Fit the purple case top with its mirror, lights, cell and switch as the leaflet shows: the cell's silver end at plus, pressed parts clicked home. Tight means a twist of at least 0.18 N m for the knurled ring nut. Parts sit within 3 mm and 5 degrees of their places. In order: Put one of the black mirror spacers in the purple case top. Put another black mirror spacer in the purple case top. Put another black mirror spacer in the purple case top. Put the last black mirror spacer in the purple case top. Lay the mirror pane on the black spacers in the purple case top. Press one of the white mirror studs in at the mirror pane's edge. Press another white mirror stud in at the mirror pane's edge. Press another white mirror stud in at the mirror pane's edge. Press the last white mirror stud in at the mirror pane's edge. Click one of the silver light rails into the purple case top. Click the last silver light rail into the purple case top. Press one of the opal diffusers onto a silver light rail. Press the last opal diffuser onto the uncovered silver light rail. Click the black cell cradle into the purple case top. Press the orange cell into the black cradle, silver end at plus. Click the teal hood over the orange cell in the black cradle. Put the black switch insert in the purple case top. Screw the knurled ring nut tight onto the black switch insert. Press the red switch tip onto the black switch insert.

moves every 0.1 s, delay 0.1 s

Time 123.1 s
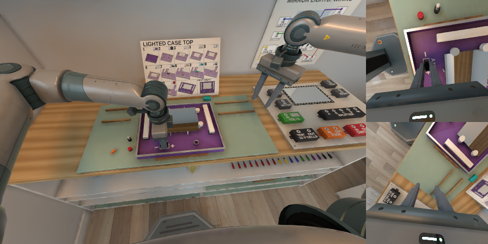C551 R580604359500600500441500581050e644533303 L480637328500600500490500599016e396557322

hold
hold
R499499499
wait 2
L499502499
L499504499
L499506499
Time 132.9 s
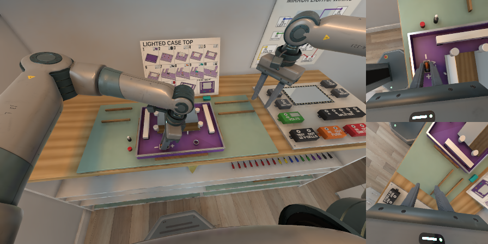C551 R580604359500600500441500581050e644533303 L478638328469595496490500599019e417554329

L496488498
L495486498
hold
L498496499
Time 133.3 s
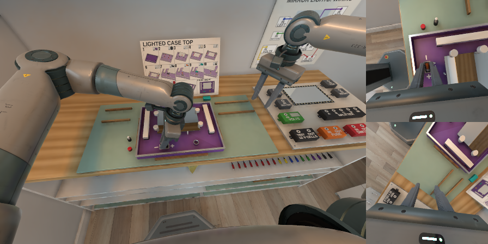C551 R580604359500600500441500581050e644533303 L477635327469595497490500599019e415552329

hold
L500499500500500500481
hold
L499499499
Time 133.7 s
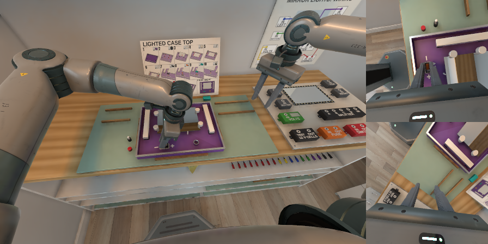C551 R580604359500600500441500581050e644533303 L477635327469595496490500599017e415551328

hold
L499500499
L499503499
L500507499
L500509499
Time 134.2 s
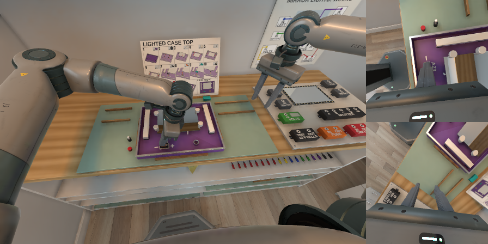C551 R580604359500600500441500581050e644533303 L477635328469595496490500599000e415552328

L499511499
L499510499
hold
hold
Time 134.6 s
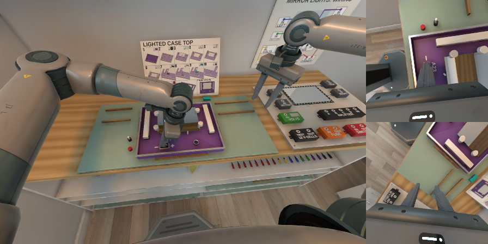C551 R580604359500600500441500581050e644534303 L477637328469595497490500599000e416553329

R490504509500503500490 L499496498
R480509520500507500500 L499483499
R468514532500511500500 L496467499e493475498
R460517538500514500500e460496544 L491457501501500498540
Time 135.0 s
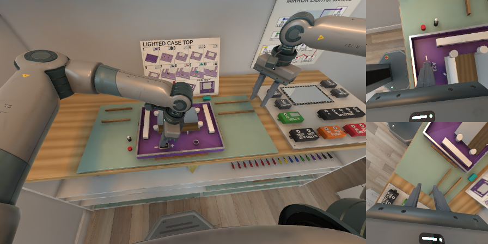C551 R577606362500600500444500583040e641533307 L477635328469595496490500599000e415552329

R456519542500515500500e454496546 L476461503501500496540
R455520544501516500500 L460469507501500495535
R455521544501516500500 L448478509500500494500
R455521545501516500500 L445482510500500493500
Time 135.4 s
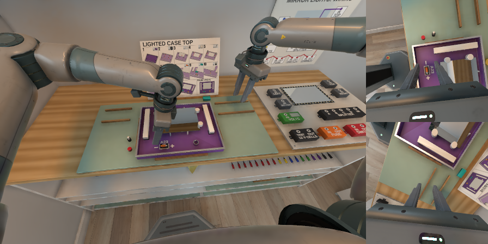C551 R562613377500600499460501592040e626532322 L470622329473596498490499599050e404542325

R455521545501516500500 L444484510500500493500
R456522544501516500500 L444483511501500493500
R457523543501515500500 L444483510501500493500
R459526541502514500500 L443484510501500493500
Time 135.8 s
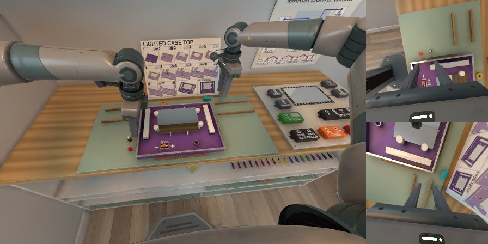C551 R547621393500600498479502598040e607536336 L450615333482598498490500599050e381540313

R469534530502511500500e452522521 L444484510501500493500
R482541518 L444484511501500493500
R493539507502503500500 L445483511501500493500e460500456
R499532502 L446483511501499493500e465501458
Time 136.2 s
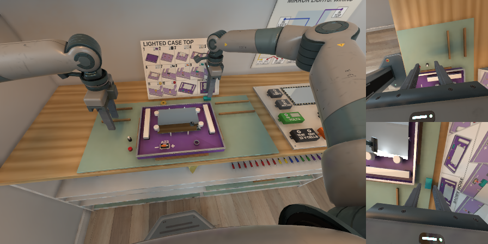C551 R535632405500600499493501600040e591543344 L430610337491600499490500600050e362540296

R501518500 L454485508501500494500e474501466
L465489506501500496500e483501476
L480494504501500498500
hold
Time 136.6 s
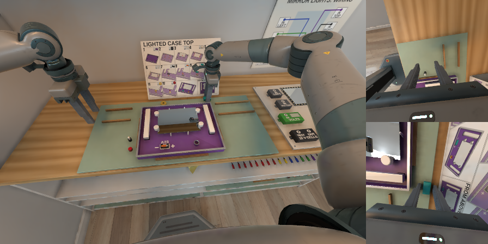C551 R535641406500600500494500600040e589548345 L413605341500600500490500600050e351540283

hold
hold
hold
hold
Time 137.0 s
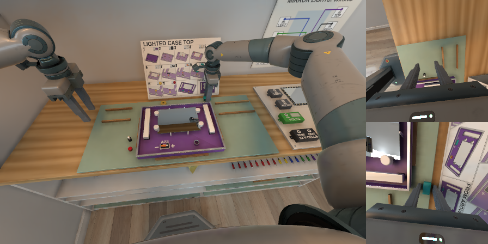C551 R535641406500600500494500600040e589548345 L411604342500600500490500599050e350540281

hold
hold
R502499499
L502499499
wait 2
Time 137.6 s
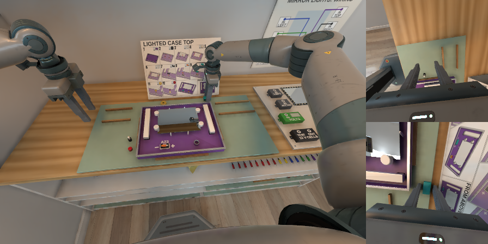C551 R535641406500600500494500600040e589548344 L411604342500600500490500599050e350540282

hold
R501499499500500500460
hold
hold
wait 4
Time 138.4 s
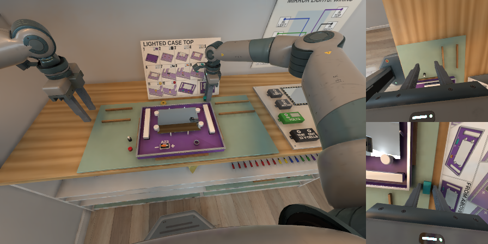C551 R535641406500600500494500600039e589548344 L411604342500600500490500599050e350540282

R500500499
R500497499
R500486499
R499473497
R495463491
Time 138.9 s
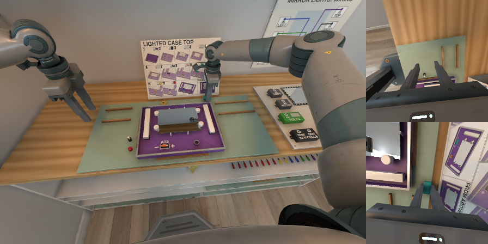C551 R535640406500600500494500600023e589547344 L411604342500600500490500599050e350540282

R489461482
R479472468499499500500
R470486456
R465496448499499500500
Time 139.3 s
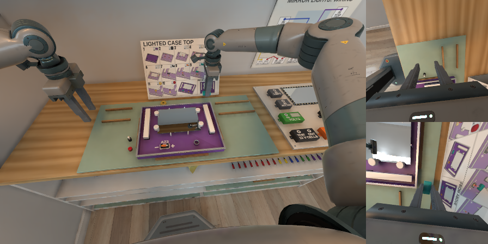C551 R531628401500600501494499600023e592540343 L411604342500600500490500599050e350540282

R463499446
R463500445e489490502
R463500445499499500500
R464500444
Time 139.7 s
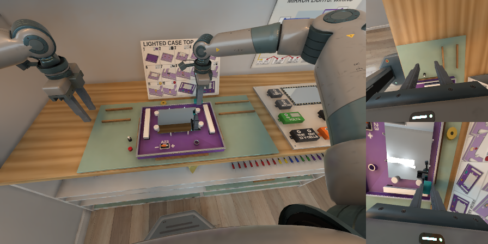C551 R518627382500600501493499600023e590536343 L411604342500600500490500599050e350540282

R463500445
R463500445499499501500
R463500445
R464500446
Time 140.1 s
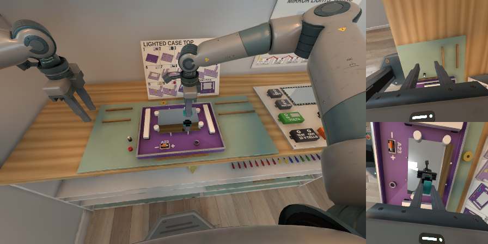C551 R506627365501600500493500600023e583533345 L411604342500600500490500599050e351540282

R464500446499499500500e463494505
R463500445e460496505
R464501446500499500500e457497504
R469505453e460502503
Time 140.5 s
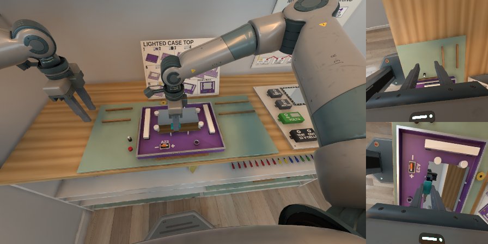C551 R491628343501600500491500600023e570531347 L411604342500600500490500599050e351540282

R476510462
R485516476499499501500
R493519487 L502498500
R498515495
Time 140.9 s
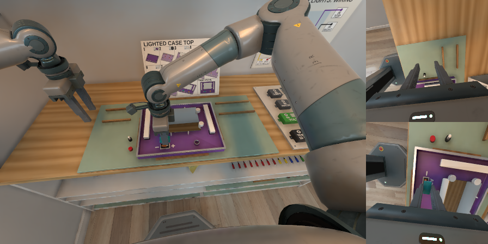C551 R482630330501600500491500600023e558532348 L411604342500600500490500599050e351540282

hold
hold
hold
hold
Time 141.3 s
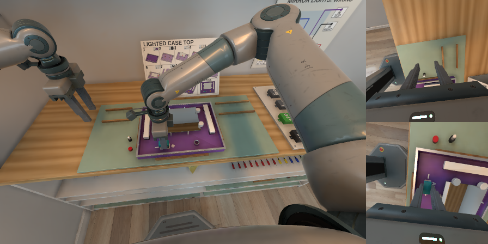C551 R480635328500600499490501599023e556535348 L411604342500600500490500599050e351540282

hold
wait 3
R502503500
R502507500
R502510499
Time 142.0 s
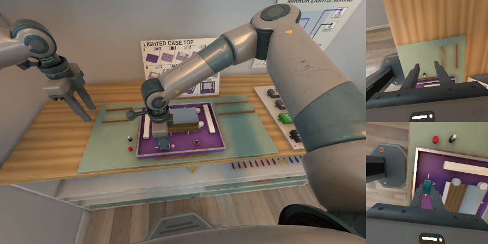C551 R480635328500600500490500599023e556536348 L411604342500600500490500599050e351540282

R502510499
R501508499
hold
hold
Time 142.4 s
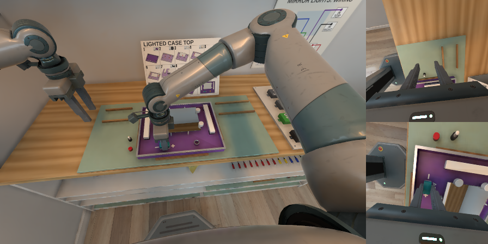C551 R481639328500600500490501600023e556538348 L411604342500600500490500599050e351540282

hold
R501503499
R501506499
R501509499
R501511499
hold
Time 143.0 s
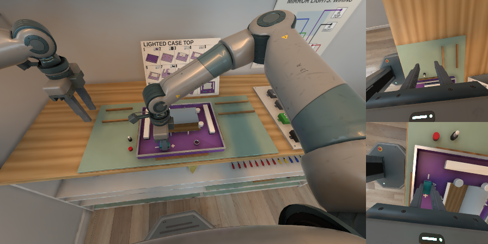C551 R481639328500600500490500600023e556539349 L411604342500600500490500599050e351540282

hold
R501504499
R501498499
R501497499
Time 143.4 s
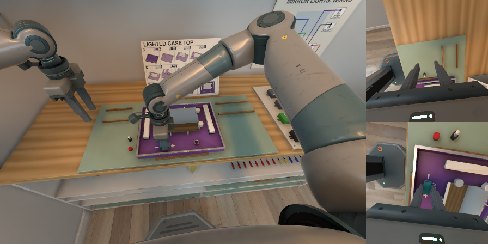C551 R480639329500600500490500600024e556539349 L411604342500600500490500599050e351540283

hold
hold
hold
R500497499500500500500
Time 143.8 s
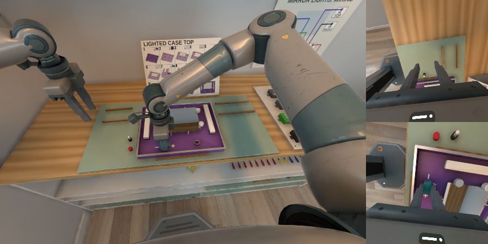C551 R481639328500600500490500600023e556538348 L411604342500600500490500599050e351540282

R500497499500500500511
hold
R501498499
hold
